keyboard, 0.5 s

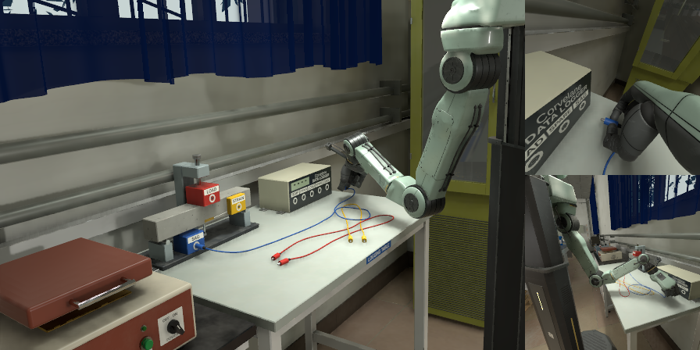R 286 500 1887, -33 92 21, 56 1 83, 0, tips 22 42 128, 25 67 131, 8 54 76, -13 52 67. Base. Camera 1387, -1 22 98, 100 6 0

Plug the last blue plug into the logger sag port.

> a17 f6 w28 e6 thumb 1 -2 1 index -1 1 1 middle 0 1 -2
